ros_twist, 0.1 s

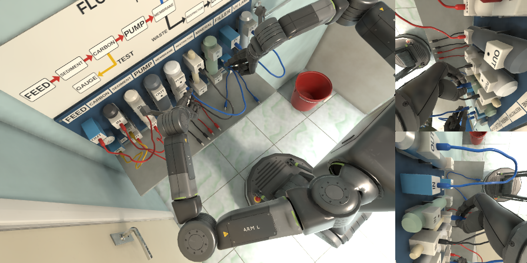R 525 53 303, 62 56 -54, -20 -55 -81, 7, tips 14 35 124, 23 56 125, 6 58 125, -11 43 56, -22 42 51. L 536 241 302, 53 -83 -16, 1 -18 98, 6, tips 15 -36 124, 24 -58 125, 6 -57 126, -10 -42 56, -22 -41 51. Base. Camera 153 436 972, 35 -16 -92, -65 -75 -11

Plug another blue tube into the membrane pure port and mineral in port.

right_twist: {linear: {x: 0.006, y: 0.002, z: -0.001}, angular: {x: 0.00, y: 0.00, z: 0.00}}
right_gripper: {position: 0.000}
right_thumb: {thumb_x: 0.002, thumb_y: 0.015, thumb_z: -0.009}
right_index: {index_x: -0.005, index_y: -0.016, index_z: -0.008}
right_middle: {middle_x: 0.000, middle_y: 0.000, middle_z: 0.000}
right_ring: {ring_x: 0.000, ring_y: 0.000, ring_z: 0.000}
right_little: {little_x: 0.000, little_y: 0.000, little_z: 0.000}
left_twist: {linear: {x: 0.010, y: 0.000, z: -0.002}, angular: {x: -0.04, y: 0.05, z: 0.00}}
left_gripper: {position: 0.000}
left_thumb: {thumb_x: -0.001, thumb_y: -0.023, thumb_z: -0.010}
left_index: {index_x: -0.001, index_y: 0.011, index_z: -0.004}
left_middle: {middle_x: 0.001, middle_y: 0.011, middle_z: -0.005}
left_ring: {ring_x: 0.000, ring_y: 0.000, ring_z: 0.000}
left_little: {little_x: 0.000, little_y: 0.000, little_z: 0.000}
cmd_vel: {linear: {x: 0.000, y: 0.000}, angular: {z: 0.00}}
